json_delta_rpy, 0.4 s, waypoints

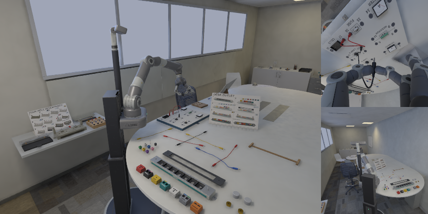R 533 386 235, 16 -38 -91, 99 7 14, 4, tips 0 -16 158, 30 94 177, 0 11 161, -30 105 172. Base. Camera 197 -1453 798, 5 94 -35, 100 -7 -2

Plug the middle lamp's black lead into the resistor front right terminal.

{"arm": {"position": {"x": 15.4, "y": -12.7, "z": -50.0}, "rotation": {"roll": -5.8, "pitch": -0.9, "yaw": -20.9}, "grip": 0.00, "thumb": {"thumb_x": 0.0, "thumb_y": 15.0, "thumb_z": -10.0}, "index": {"index_x": 0.0, "index_y": 0.3, "index_z": -0.4}, "middle": {"middle_x": 0.0, "middle_y": -24.0, "middle_z": -17.0}, "ring": {"ring_x": 0.0, "ring_y": 3.3, "ring_z": -2.4}}, "base": {"forward": -0.1, "left": 0.0, "turn_left": 0.0}}
